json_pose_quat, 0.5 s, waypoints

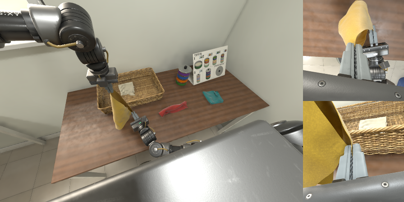R 505 -21 137, 97 23 -12, 23 -97 0, 2. L 518 57 396, 9 0 -100, -17 -98 -2, 2. Base. Camera 120 -24 784, 56 -19 -81, -32 -95 0
{"right": {"position": [0.505, -0.021, 0.137], "rotation": [0.077, -0.744, -0.087, -0.658], "gripper": 0.002}, "left": {"position": [0.518, 0.057, 0.396], "rotation": [0.004, -0.995, 0.088, -0.045], "gripper": 0.002}, "base": [0.000, 0.000, 0.000]}

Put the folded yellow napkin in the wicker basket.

{"right": {"position": [0.502, -0.015, 0.146], "rotation": [0.120, -0.766, -0.163, -0.610], "gripper": 0.000}, "left": {"position": [0.520, 0.083, 0.393], "rotation": [0.011, -0.984, 0.165, -0.062], "gripper": 0.000}}
